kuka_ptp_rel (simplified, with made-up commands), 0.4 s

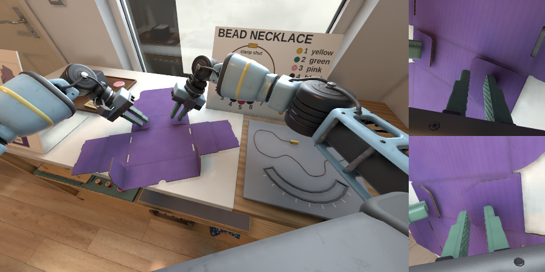R joints 116 14 -86 55 -70 67 -144, 657 -5 848, 1 56 -83, -1 -83 -56, 20. L joints 114 27 -83 58 -68 74 -154, 658 124 848, -2 -56 -83, 1 83 -56, 20. Torso joints 332. Base. Head -13 49. Camera 213 -17 1229, 64 -14 -76, -22 -98 0

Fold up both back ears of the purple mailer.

R: PTP_REL {A1 6.42, A2 -1.46, A3 -2.53, A4 -0.76, A5 -2.00, A6 7.29, A7 4.41}
R: GRIP(20.5)
L: PTP_REL {A1 6.44, A2 -0.81, A3 -2.70, A4 0.37, A5 -3.41, A6 6.40, A7 4.52}
L: GRIP(19.9)
